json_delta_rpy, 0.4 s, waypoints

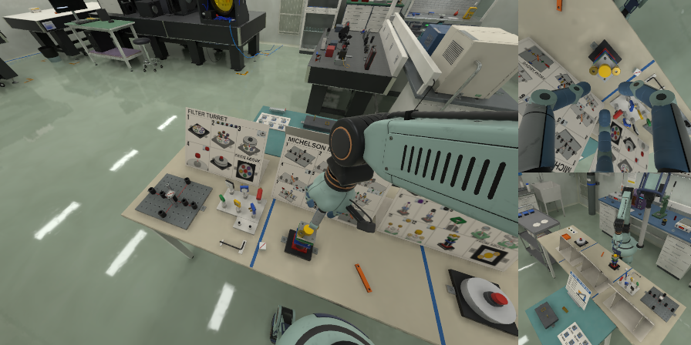R 283 151 277, 1 0 -100, -26 97 -1, 45, tips 0 -30 147, 26 15 146, -27 16 146. Base. Camera 41 235 699, 59 20 -78, 33 -95 0

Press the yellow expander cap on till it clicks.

{"done": true}
